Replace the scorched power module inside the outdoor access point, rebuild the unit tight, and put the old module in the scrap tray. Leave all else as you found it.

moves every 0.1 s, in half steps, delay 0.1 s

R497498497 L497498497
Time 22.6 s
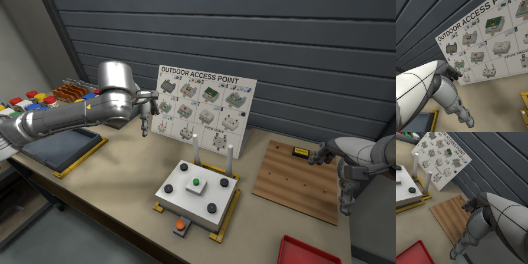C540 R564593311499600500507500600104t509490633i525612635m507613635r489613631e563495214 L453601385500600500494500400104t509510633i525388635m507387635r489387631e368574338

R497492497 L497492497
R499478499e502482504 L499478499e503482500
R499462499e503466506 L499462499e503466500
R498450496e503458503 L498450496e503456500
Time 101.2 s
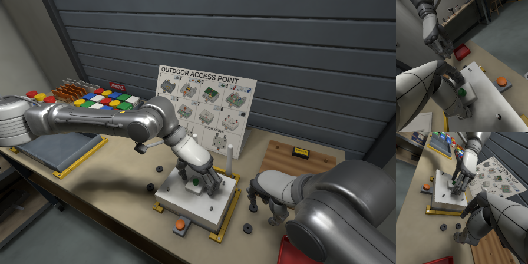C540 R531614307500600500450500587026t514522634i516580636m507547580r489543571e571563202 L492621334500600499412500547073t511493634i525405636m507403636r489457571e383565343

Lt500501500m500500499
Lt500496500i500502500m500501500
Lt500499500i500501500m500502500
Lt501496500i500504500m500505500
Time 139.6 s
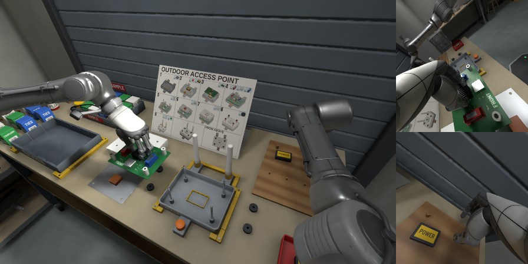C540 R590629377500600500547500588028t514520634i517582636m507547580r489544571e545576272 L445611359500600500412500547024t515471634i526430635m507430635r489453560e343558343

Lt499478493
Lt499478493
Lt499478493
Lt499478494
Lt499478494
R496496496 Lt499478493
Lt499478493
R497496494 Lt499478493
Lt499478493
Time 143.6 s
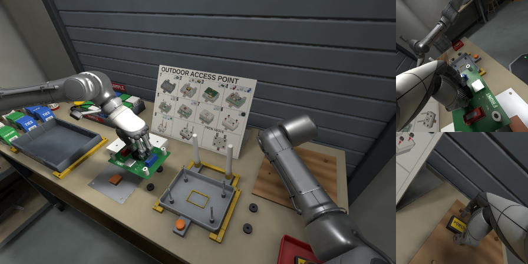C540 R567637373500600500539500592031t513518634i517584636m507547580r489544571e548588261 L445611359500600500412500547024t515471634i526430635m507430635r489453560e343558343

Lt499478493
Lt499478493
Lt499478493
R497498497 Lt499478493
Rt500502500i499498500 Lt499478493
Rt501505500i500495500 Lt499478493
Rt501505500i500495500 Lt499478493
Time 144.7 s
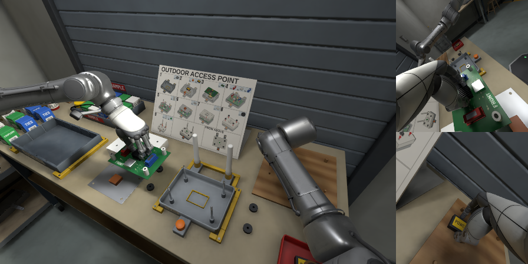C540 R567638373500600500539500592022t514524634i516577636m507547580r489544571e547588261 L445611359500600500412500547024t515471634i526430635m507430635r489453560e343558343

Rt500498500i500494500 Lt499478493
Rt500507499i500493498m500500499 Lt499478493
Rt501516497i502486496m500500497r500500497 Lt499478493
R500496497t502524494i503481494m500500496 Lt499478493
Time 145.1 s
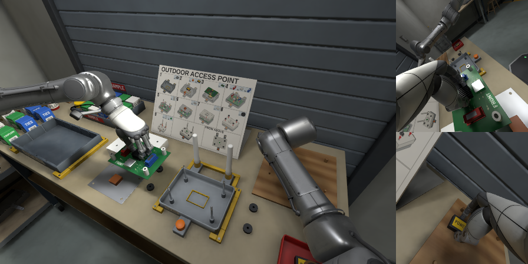C540 R567638373500600500539500592020t514524634i516573636m507546580r489544571e547588261 L445611359500600500412500547024t515471634i526430635m507430635r489453560e343558343

R500486497t502523494r500500497 Lt499478493
R497474497t502523494i503479494m500500497r500500497 Lt499478494
R497454497t502522494m500500497r500500497 Lt499478494
R494436495t502522494i502479493m500500497r500500497 Lt499478493
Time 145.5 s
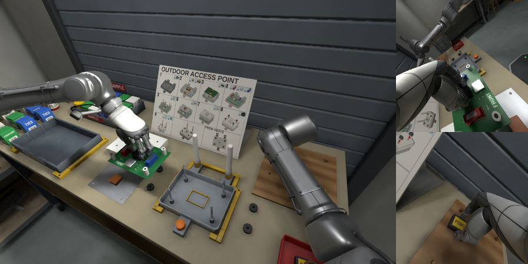C540 R567636373500600500539500592017t515526634i517573635m507547576r489544567e548587261 L445611359500600500412500547024t515471634i526430635m507430635r489453560e343558343

R484428482500502500500t502522494m500500497r500501497 Lt499478493
R470432464t502522494m500500497r500501497e525480476 Lt499478493
R453452442500504500500t502522494m500500497r500501497e528494458 Lt499478493
R439470427t502522494m500500497 Lt499478493
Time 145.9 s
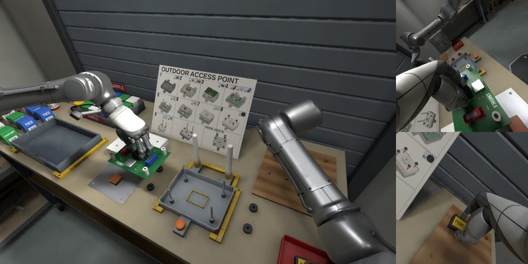C540 R564622370501600500540499592017t515526634i516572635m507547572r489545563e553583257 L445612359500600500412500547024t515471634i526430635m507430635r489453560e343558343

R433484419t502522494m500501498r500501498 Lt499478493
R430488416499502501500t502522494m500501498 Lt499478493
R431488419t502522494m500502499r500502499 Lt499478493
R429488418499502501500t502522494 Lt499478493
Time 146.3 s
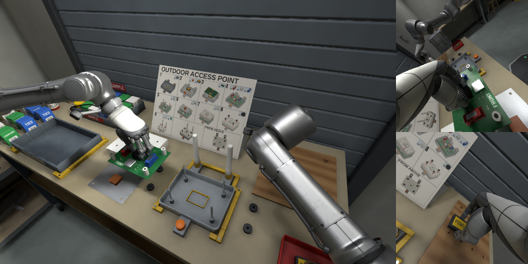C540 R550618353501600501542498591018t515526634i516572635m507547569r489546561e558586244 L445611359500600500412500547024t515471634i526430635m507430635r489453560e343558343

R429490418t502522494 Lt499478493
R429490418497502503500t502523494e507508466 Lt499478493
R425488425t501523494e503506479 Lt499478493
R418490435497502500500t501522494e496512496 Lt499478494
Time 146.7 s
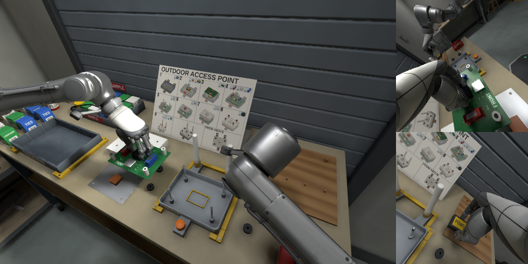C540 R535615336501600501543498590018t515526634i516572635m507549568r489547560e560589233 L445611359500600500412500547024t515471634i526430635m507430635r489453560e343558343

R409494462497504500500t501523494 Lt499478494
R399496491t501523494 Lt499478493
R393498515499502501500t501523494 Lt499478493
R395498525499502501500t501523494 Lt499478493
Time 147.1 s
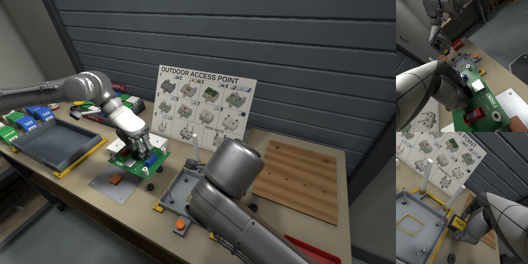C540 R517614327501600501545499589018t515526634i516572635m507549568r489547560e557593238 L445611359500600500412499547024t515471634i526430635m507430635r489453560e343558343

R402498526t501523494 Lt499478493
R413502523t501523494e446514573 Lt499478493
R440522515500502500500t501523494e462516541 Lt499478493
R466544507t501523494e476522511 Lt499478493
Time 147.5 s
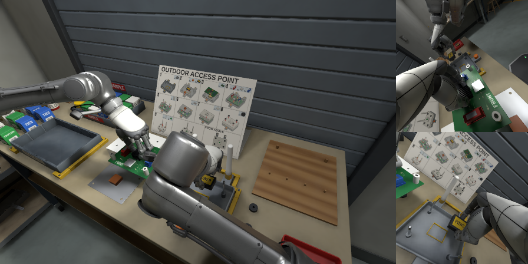C540 R496615333500600500546500589018t515526634i516572635m507549568r489547560e545598255 L445611359500600500412500547024t515471634i526430635m507430635r489453560e343558343

R486562501t501523494e487528488 Lt499478493
R496568499t501523494e493528475 Lt499478493
R500556497t501523494 Lt499478494
R500540497t501523494 Lt499478494
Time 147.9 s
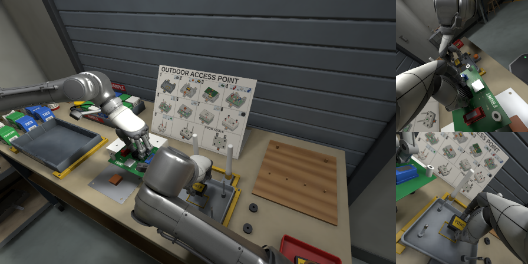C540 R491627335501600500547500588018t515526634i516572635m507549568r489547560e541604254 L445611359500600500412500547024t515471634i526430635m507430635r489453560e343558343

R500526497t501523494 Lt499478493
R500514497t501523494 Lt499478493
Rt500523494 Lt499478493
R499500499t500523494 Lt499478493
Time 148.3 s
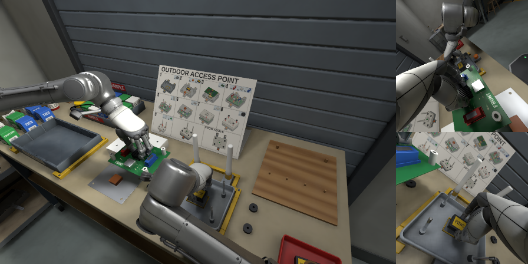C540 R491634334500600500547500588018t515526634i516572635m507549568r489547560e540607251 L445611359500600500412500547024t515471634i526430635m507430635r489453560e343558343

R499498499t500523493 Lt499478493
Rt500523493 Lt499478493
Rt500523494 Lt499478493
Rt500522494 Lt500478494
Rt500522494 Lt500478494
Rt500522494 Lt500478493
Rt500523494 Lt500478493
Rt500523494 Lt500478493
Rt500522494 Lt500478493
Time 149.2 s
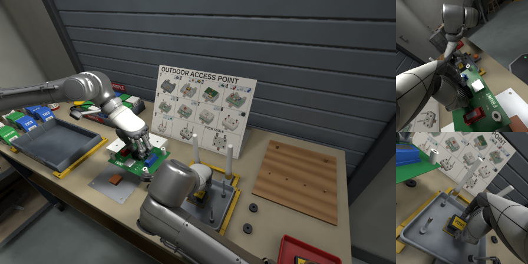C540 R491634335500600500547500588018t515526634i516572635m507549568r489547560e540607251 L445611359500600500412500547024t515471634i526430635m507430635r489453560e343558343

Rt500523493 Lt500478493
R501498499t500523493 Lt500478494
Rt499523494 Lt500478494
Rt499522494 Lt500478493
Rt499522494 Lt500478493
Rt499523493 Lt500478493
Rt499523493 Lt500478493
R500502497t499522494 Lt500478494
R498510496500498500500t499522494 Lt500478494
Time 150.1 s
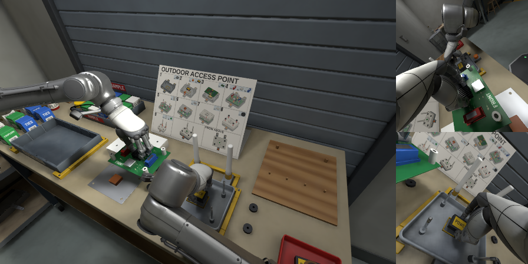C540 R491634335500600500547500588018t515526634i516573635m507549568r489547560e540607251 L445611359500600500412500547024t515471634i526430635m507430635r489453560e343558343

R497516494t499522494 Lt500478493
R498516496t499522494 Lt500478493
R499512499t499522493 Lt500478493
R499512499t499522493 Lt500478493
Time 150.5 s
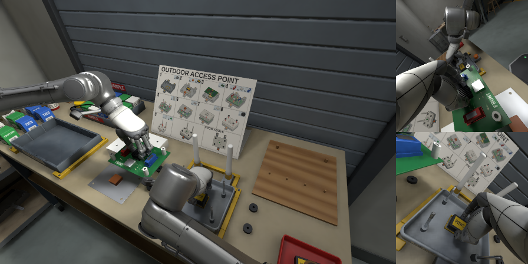C540 R491637334500600500546500589018t515526634i516573635m507549568r489547560e540608250 L445611359500600500412500547024t515471634i526430635m507430635r489453560e343558343

R499508499t498523493 Lt500478494
Rt498523494 Lt500478494
Rt498522494i504479494 Lt500478493
Rt498522494 Lt500478493
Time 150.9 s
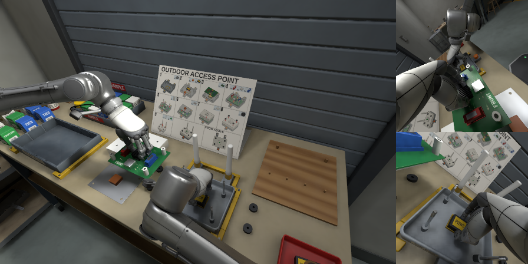C540 R491639334500600500546500589018t515526634i516572635m507549568r489547560e540609249 L445611359500600500412500547024t515471634i526430635m507430635r489453560e343558343

Rt498523494 Lt500478493
Rt499512497i501489497 Lt500478493
Rt500499500i499500500 Lt500478494
Lt500478494
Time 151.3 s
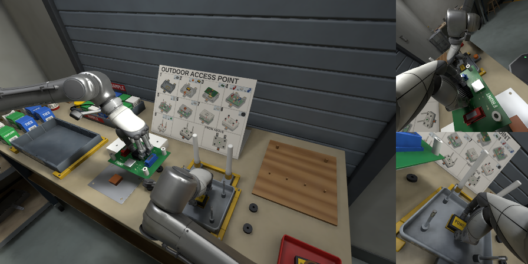C540 R491639334500600500546500589019t515526634i517572635m507549568r489547560e540609249 L445611359500600500412500547024t515471634i526430635m507430635r489453560e343558343

Ri500501500 Lt500478493
R500500497t500500499 Lt500478493
Rt500499500i500501500 Lt500478493
Rt499496500i500505500m500500501 Lt500478493
Rt499495500i500507500m500499505r500498505 Lt500478494
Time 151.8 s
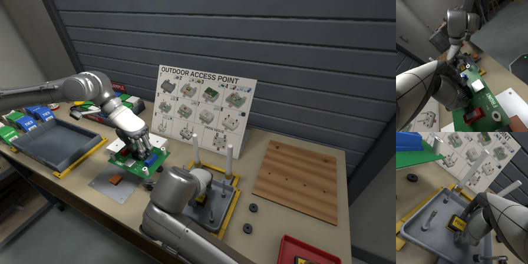C540 R491639334500600500546500589023t514523634i516575635m507549568r489547560e540609249 L445611359500600500412500547024t515471634i526430635m507430635r489453560e343558343

Rt500498500i500508500m500498508 Lt500478494
Ri500503500m500498508r500499506 Lt500478494m499509497
Rm500500506r500499506 Lt500478493
Ri500498500m500500504r500499505 Lt500478493
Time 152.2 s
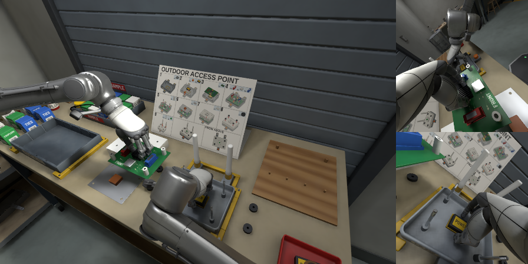C540 R491639334500600500546500589028t514520634i516582635m507547577r489545566e540609249 L445611359500600500412500547024t515471634i526430635m507430635r489453560e343558343

Rr500499504 Lt500478493m499510496
Rr500499502 Lt500478494i498511496
R499494499 Lt500479494
R500488497m500500501 Lt500479494
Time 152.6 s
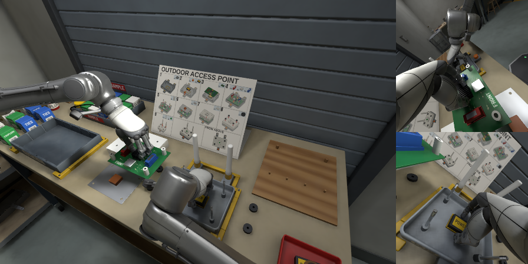C540 R491639334500600500546500589027t514521634i516581635m507547579r489544571e540609249 L445611359500600500412500547024t515471634i525430635m507430635r489453560e343558343

R500478497 Lt500478493
R499464499e506484517 Lt500478493
R499448499e508476524 Lt500478494
R500432497 Lt500478494
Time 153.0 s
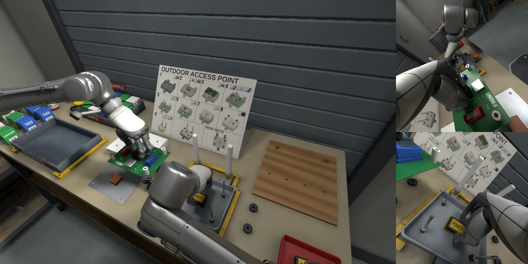C540 R491634334500600500546500589027t514521634i516580635m507547580r489543571e541607251 L445611359500600500412500547024t515471634i525430635m507430635r489453560e343558343

R500428497 Lt499478494
R500430497 Lt499478493
R507442496 L503498494t499478493
R517458491 L510498493t499478493
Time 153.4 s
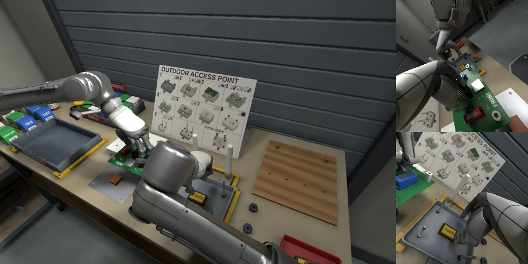C540 R491619334500600500546500589027t514521634i516580635m507547580r489543571e542602256 L445611359500600500412500547024t515471635i525430635m507430635r489453560e343558343

R530474482 L521496487t499478494
R547488473e535484462 L536496479t499478494
R564496464e546484442 L550496470t499478493
R576498456e551482425 L560498465t499478493
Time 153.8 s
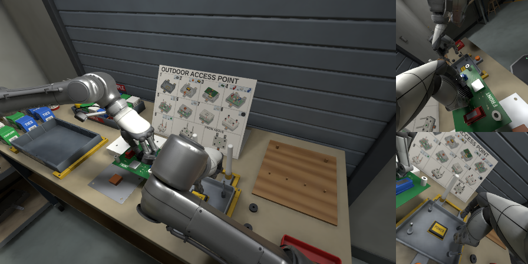C540 R499614330500600500546500589027t514521634i516580635m507547580r489543571e547598253 L451611356500600500412500547025t515471635i525430635m507430635r489453560e346558344

R585498453 L562498462t499478493
R586498452 L562496465t499478493
R582498453 L562496465t499478493
R575498458 L561498464t499478494e560500504
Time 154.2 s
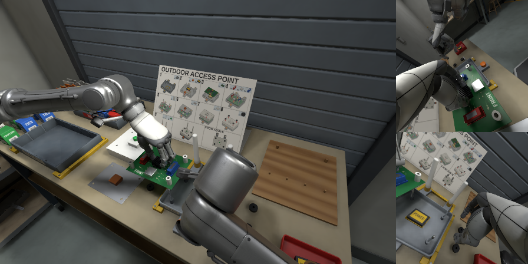C540 R518614320500600500546500589027t514521634i516580635m507547580r489543571e558594234 L465611349499600500412499547024t515471634i525430635m507430635r489453560e357559345

R562498465500502500500 L560498465t499478494i499511497m500510496
R548498471 L560496465t499478493
R536498479 L560498465t499478493
R521498487 L558496467t499478493
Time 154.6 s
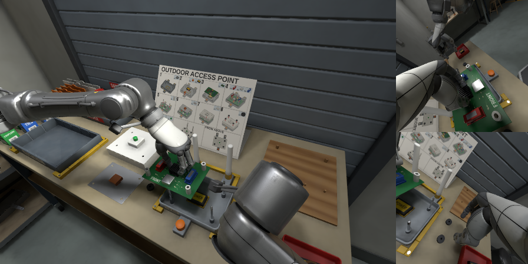C540 R531614313500600500547500588027t514521634i516580635m507547580r489543571e563588218 L479612341499600500412499547024t515471635i526430635m507430635r489453560e370559345

R510498493 L550496470t499478493
L540498474t499478493
L526502483t499478494
L515504490t499478494
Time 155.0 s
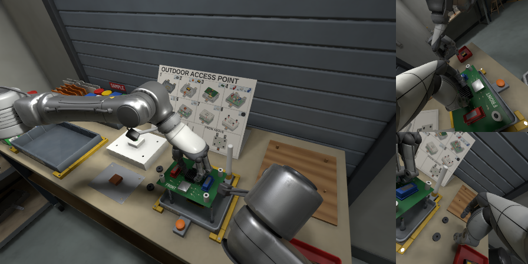C540 R534614312500600500547500588027t514521634i516580635m507547580r489543571e564587214 L490612335499600500412499547024t515471634i526430635m507430635r489453560e381560344

L505506494t499478494
L498508496t499478493
L497506497t499478493
L499506499t499478493
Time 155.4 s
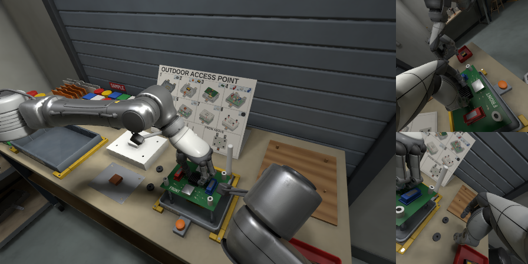C540 R533614312500600500547500588027t514521634i516580635m507547580r489543571e564587214 L491614334499600500412499547024t515471635i526430635m507430635r489453560e383561344

L499504499t499478493
Lt499478493e503496500
L496498499t499478493
Lt499478494
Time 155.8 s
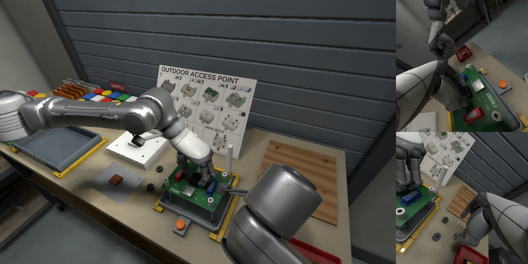C540 R533614312500600500547500588027t514521634i516580635m507547580r489543571e564587214 L492615334500600500412500547024t515471634i526430635m507430635r489453560e383561343

Lt499478494
Lt499478493
Lt499478493
Lt499478493
Lt499478493
Lt499478493
Lt499478493
Lt499478494
Lt499478494
R496498499 Lt499478493
Lt499478493
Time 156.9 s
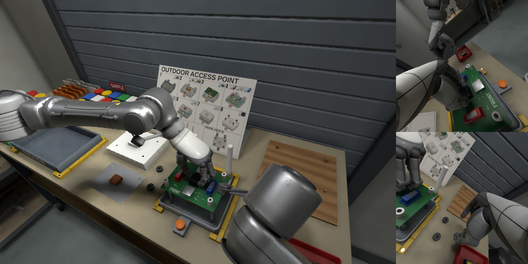C540 R533614312500600500547500588027t514521634i516580635m507547580r489543571e564587214 L492615334500600500412500547024t515471635i526430635m507430635r489453560e383561344

Lt499478493
Lt499478493
Lt499478493
L499498499500498500500t499478494
L499500499501496501500t499478494
L500504497503496503500t499478493
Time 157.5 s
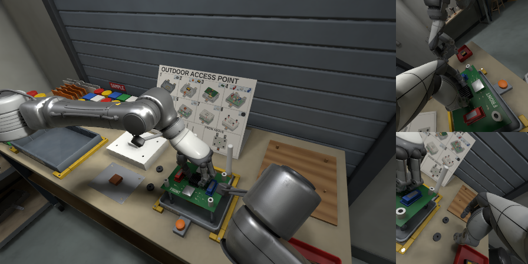C540 R533615312500600500547500588027t514521634i516580635m507547580r489543571e564587214 L492615334499600500411499546024t515471635i526430635m507430635r489453560e383561343

L500508497t499478493
L499508499t499478493
L497508500t499478493
L496506499t499478493
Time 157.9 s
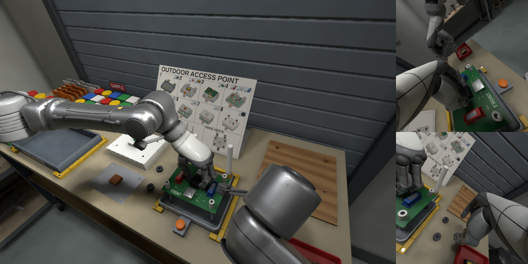C540 R533615312500600500547500588027t514521634i516580635m507547580r489543571e564587214 L492617334498600501411498545024t515471634i526430635m507430635r489453560e384562343

L497502497t499478494
Lt499478494
Lt499478493
Lt499478493
L496498499t499478493
L496506499t499478493
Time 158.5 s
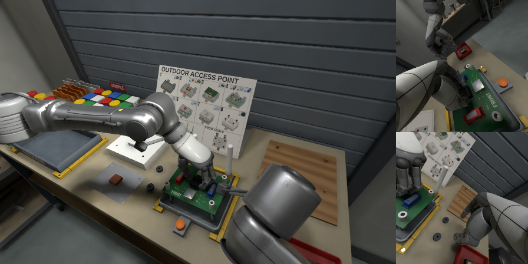C540 R533615312500600500547500588027t514521634i516580635m507547580r489543571e564587214 L492618334498600501411498545024t515471634i526430635m507430635r489453560e384563343

L499516499t499478493
L499526499t499478494
L497532497t499478494
L497536497t499478493
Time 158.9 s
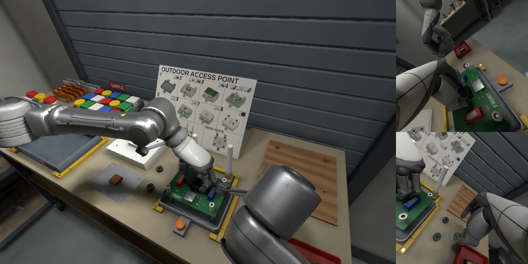C540 R533615312500600500547500588027t514521634i516580635m507547580r489543571e564587214 L492623334498600501411498545024t515471635i526430635m507430635r489453560e384565343

L496534499t499478493
L496528499t499478493
L499520499t499478493
L499516499t499478493
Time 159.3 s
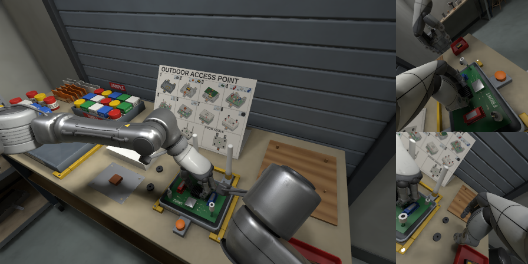C540 R533615312500600500547500588027t514521634i516580635m507547580r489543571e564587214 L492631334498600501411498545024t515471634i526430635m507430635r489453560e384570341

L497510497t499478493
L497504497t499478494
Lt499478493
Lt499478493
Lt499478493
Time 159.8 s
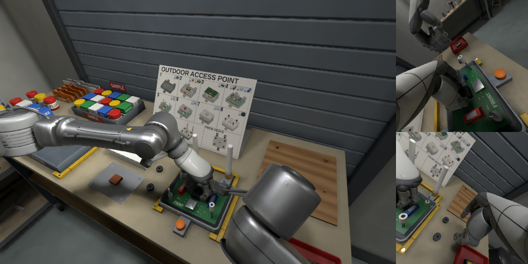C540 R533615312500600500547500588027t514521634i516580635m507547580r489543571e564587214 L492633334498600501411498545024t515471634i526430635m507430635r489453560e384571341

Rt500501500i500498500 Lt499483496i499508498m499507497
Rt501504500i500495500 Lt500494499i499503499m500503499
Lt500501500i500499500m500499500
Rt501504500
Rt500504500i500495499m500500499 Li500499500m500499500
Rt500499500i500499500m499500500 Lt500501500i500499500m500499500
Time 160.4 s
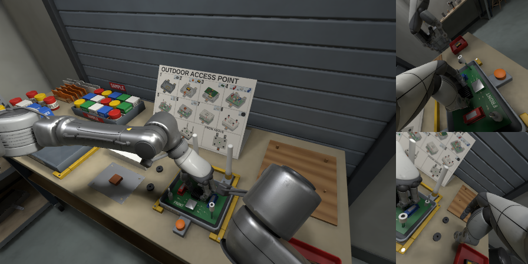C540 R533615312500600500547500588021t514524634i516576635m507547580r489543571e564587214 L492633334498600501411498545028t515473635i526429635m507428635r489453560e385571341

Rt500501500i500498500 Lt500502500i500497500m500497500
Ri500502500 Lt499506499i500494500m500494500r500502503
Rt500501500 Lt499504499m500494500r500503507
Lt500502500m500493501r500503507
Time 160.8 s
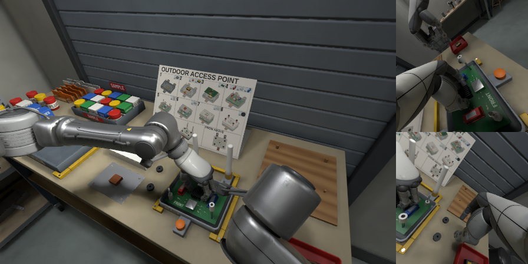C540 R533615312500600500547500588019t514526634i517574635m506547580r489543571e564587214 L492633334498600501411498545033t514475634i526426635m507427635r489453561e384571341

Lm499494501r500502507
Lm499494501
Lm499493501r500500503
hold
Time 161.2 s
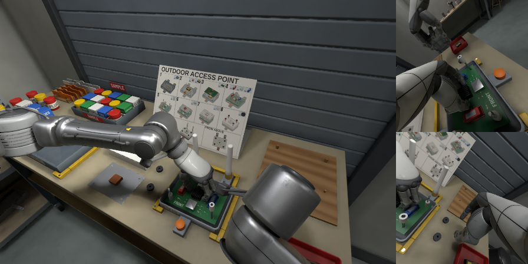C540 R533614312500600500547500588019t515526634i517576635m506547580r489543571e564587214 L492633334498600501411498545038t514477634i526422635m507424634r489457569e384571341

L499496499m500493502r500500501
L500486497r500500501
R499496499500498500500 L499472499
R497490497500490500500 L496448499m500501500e500466508
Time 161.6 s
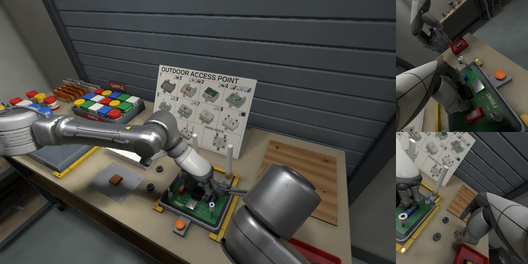C540 R533615312500600500547500588019t515526634i517576635m506547580r489543571e564587214 L492631334498600501411498545041t514477634i526422635m506417636r489457571e384571341

R496482499501482499500 L489428500m500504499
R493478499501472499500 L469434507m500505499
R490478499500466500500 L444456513
R483484501500464500500e512468487 L419478523
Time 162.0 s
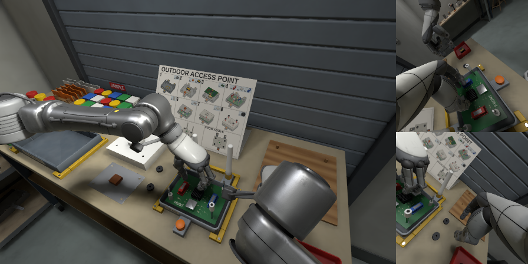C540 R533611312500600500532500595019t515526634i517576635m506547580r489543571e566583212 L488618335498600502411498545039t514477634i526422635m506421636r489457571e381563344

R477492504500464500500 L403492528499502499500
R473496502500464500500 L395500528
R472498501500464500500 L392500528e405496496
R472498501500464500500 L392500528e411486493
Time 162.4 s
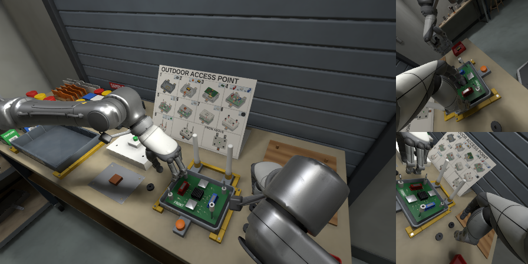C540 R528610312501600500505500600019t515526634i517576635m506547580r489543571e568577210 L467617342500600502411499545039t514477634i526422635m506422635r489457571e362562345

R470500502501464501500 L395500528
R470500502501464501500 L395500528499502501500
R470500502500464500500 L394500529497502500500
R472498501500464500500 L394502529
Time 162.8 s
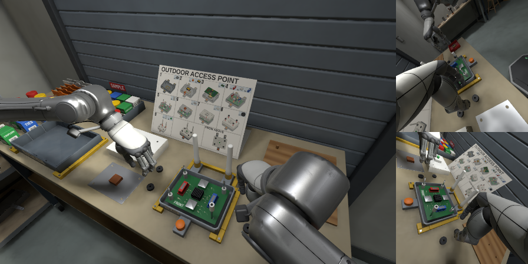C540 R522610313500600500477500597019t515526634i517576635m506547580r489543571e569575211 L445616348500600501411499546039t514477634i526422635m506422635r489457571e341559342

R470498502500464500500 L396502529
R470500502500464500500 L405508526e437490474
R470500502500464500500 L420520521500502500500e452496478
R472500501499464501500 L448542515e475514485
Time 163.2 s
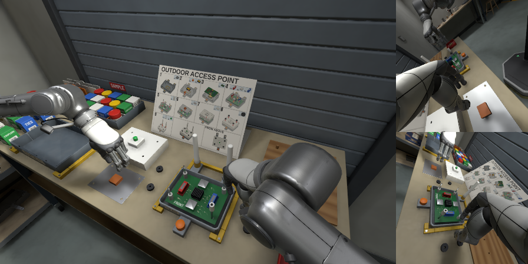C540 R516611314501600501451500587019t515526634i517576635m506547580r489543571e569573214 L424618354500600501411500546039t514477634i526422635m506422635r489457571e324557336

R473498502499464501500 L475560507e496530493
R473500502500462500500 L490554502499500501500e508530500
R473500502500462500500 L496538499
R472498501500464500500 L500516497
